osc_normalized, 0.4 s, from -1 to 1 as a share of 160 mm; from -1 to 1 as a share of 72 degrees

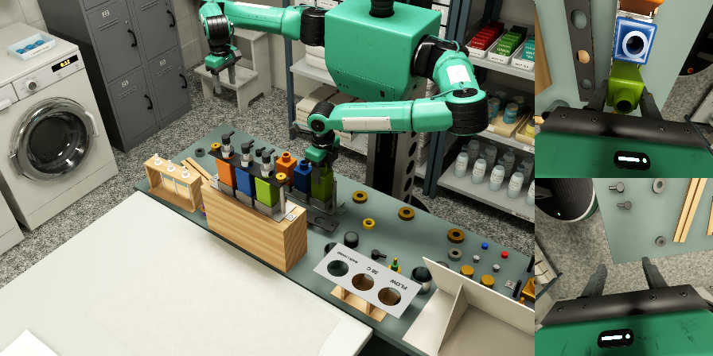R 446 -358 232, 1 1 -100, 100 1 1, 60. L 532 102 115, 0 0 -100, -100 0 0, 49. Base. Camera 1535 810 1162, -56 -52 -65, -64 77 -7

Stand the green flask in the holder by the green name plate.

[0.000, 0.000, 0.000, 0.000, 0.000, 0.000, -0.09, -0.001, 0.000, -0.062, 0.000, 0.000, 0.000, 0.19, 0.000, 0.000, 0.000]
